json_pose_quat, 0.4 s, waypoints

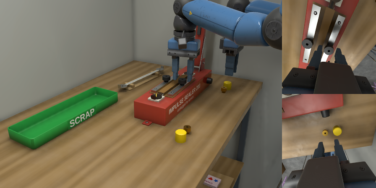R 392 -134 86, 0 0 -100, 2 -100 0, 30. L 499 48 100, 0 0 -100, -98 -18 0, 37. Camera 122 881 428, 50 -77 -40, -84 -54 -1
{"right": {"position": [0.392, -0.134, 0.086], "rotation": [0.001, 1.000, 0.009, 0.000], "gripper": 0.030}, "left": {"position": [0.499, 0.048, 0.100], "rotation": [0.001, 0.768, -0.640, 0.000], "gripper": 0.037}}

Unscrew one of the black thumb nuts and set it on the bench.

{"right": {"position": [0.392, -0.134, 0.087], "rotation": [0.001, 1.000, 0.010, 0.000]}, "left": {"position": [0.499, 0.049, 0.092], "rotation": [-0.001, 0.420, -0.908, 0.002]}}
